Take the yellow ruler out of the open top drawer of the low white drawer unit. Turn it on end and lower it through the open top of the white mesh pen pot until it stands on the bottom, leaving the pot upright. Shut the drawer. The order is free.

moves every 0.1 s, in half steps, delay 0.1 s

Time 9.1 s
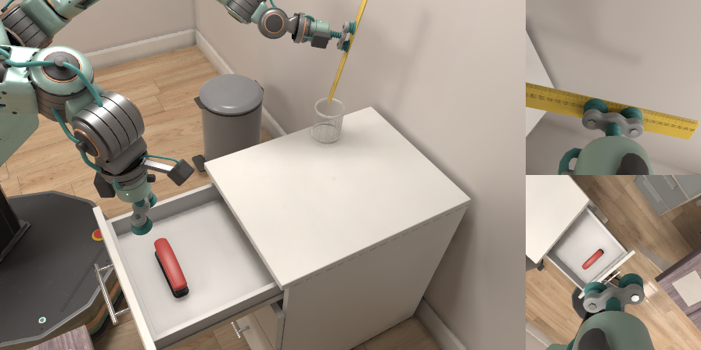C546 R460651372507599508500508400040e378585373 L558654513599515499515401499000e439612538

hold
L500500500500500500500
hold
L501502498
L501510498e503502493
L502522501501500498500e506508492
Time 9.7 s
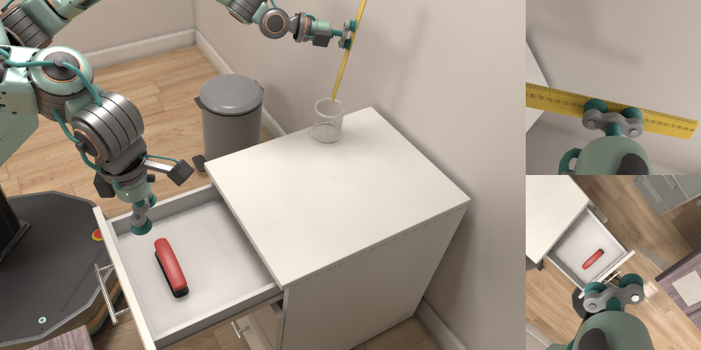C546 R460651372507599508500508400040e378585373 L559654514599514499514401500000e439613539

L502544501500500496500
L504562502501500494500
L505568503501500494500
L504568500499500493500
L503562499499500493500
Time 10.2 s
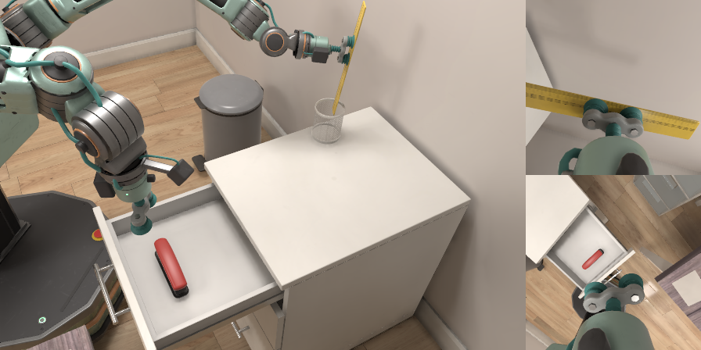C546 R460651372507599508500508400040e378585373 L560666514599510499510401500000e443619537

L503556499501500494500
L504546500
L504536500
L504522502
L502512501
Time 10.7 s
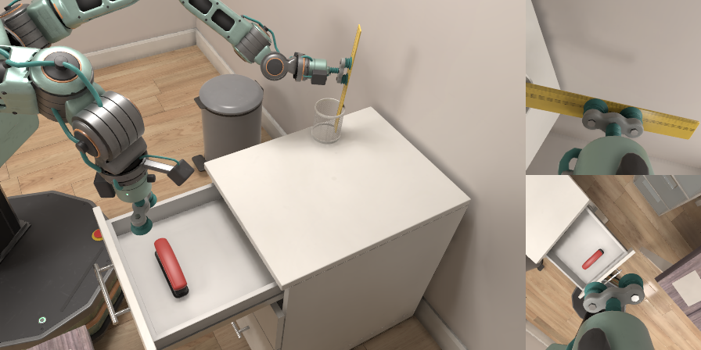C546 R460651372507599508500508400040e378585373 L561680514600506499506400500000e447629535

hold
L500502500
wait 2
L503500499
L507502499
L507506499
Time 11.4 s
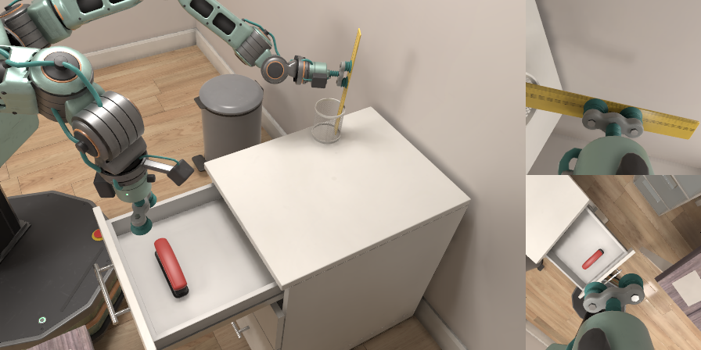C546 R460651372507599508500508400040e378585373 L561682514600506499506400500000e448630534

L504510500
L502510501
L500510500
L501512498
L500500500
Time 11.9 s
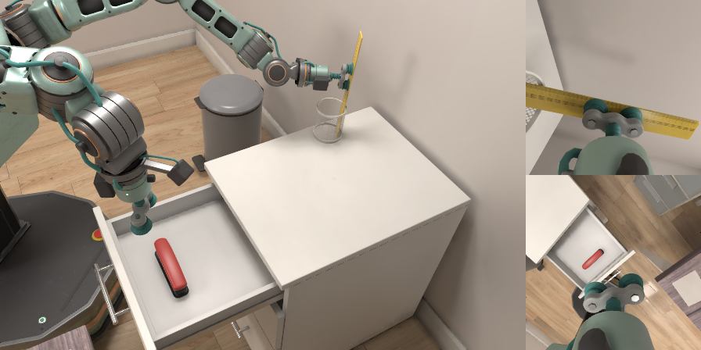C546 R460651372507599508500508400040e378585373 L562684514600506499506400500000e449632534

hold
hold
hold
hold
hold
L501500498500500500530
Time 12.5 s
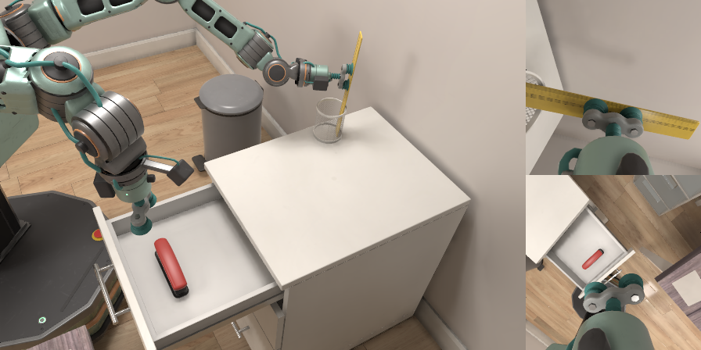C546 R460651372507599508500508400040e378585373 L562683514600506499506400500000e449632534

hold
hold
hold
hold
hold
L496498500
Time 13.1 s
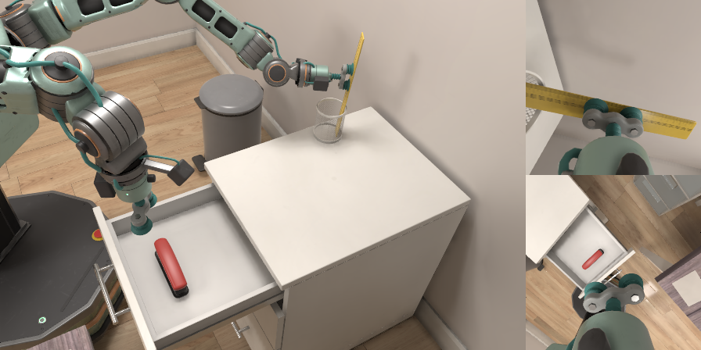C546 R460651372507599508500508400040e378585373 L562684514600506499506400500040e449632533

L484498501
L466498502
L445498501
L432496499
L436496501
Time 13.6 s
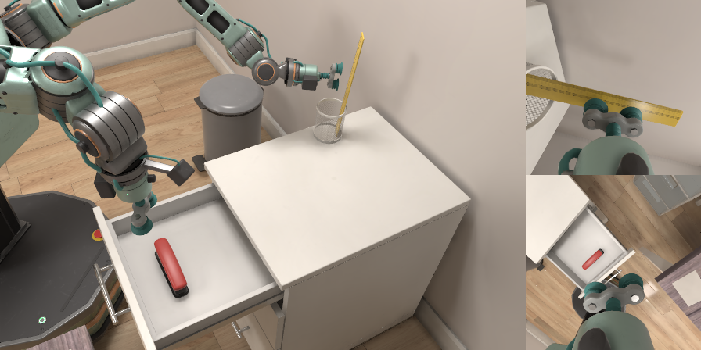C546 R460651372507599508500508400040e378585373 L553683514600506499506400500040e446627537

L451496501
L476498500
hold
L500502500
hold
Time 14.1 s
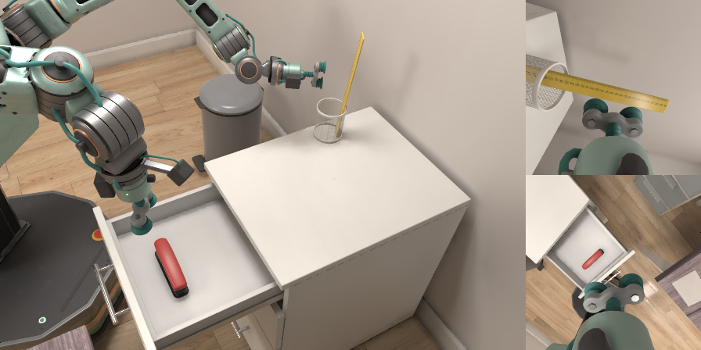C546 R460651372507599508500508400040e378585373 L545683514600506499506400500040e443621541

R497502501
R492510503501498498500
R481524507501496494500
R467542513500494491500
R456560519501492487500
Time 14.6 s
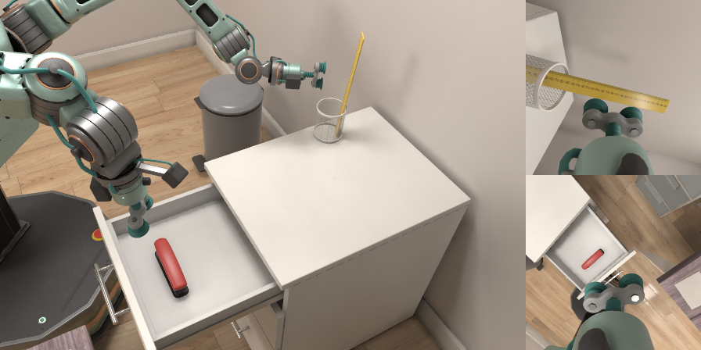C546 R457655373510599508502508400040e375585370 L545683514600506499506400500040e443621541

R447574524503490484500
R441582528504488482500
R441586528504488482500
R443586528505488480500
R445588527505486480500
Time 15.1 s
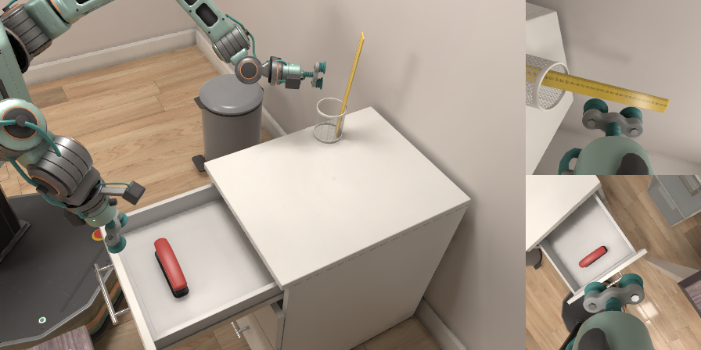C546 R442675380524596512513509401040e365587354 L545683514600506499506400500040e443621541

R449590525503486479500
R453594525504486478500
R455594525504484478500
R459596523505484476500
R461600522505484476500
